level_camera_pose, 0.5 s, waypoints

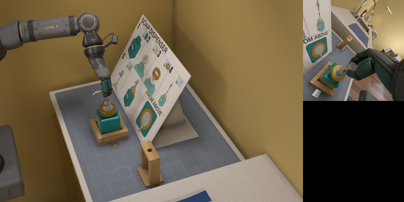R -158 889 1163, 1 100 -4, 30 -4 -95, 15, tips 12 26 104, 20 53 105, 6 53 105. Base. Camera 1069, -1 63 78, 100 1 0
R460722541501600496530496405015t500500500i500500500m500500500 B500500500

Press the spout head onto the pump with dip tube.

R461725541500600496530496405000t504530486i497483494m499485493
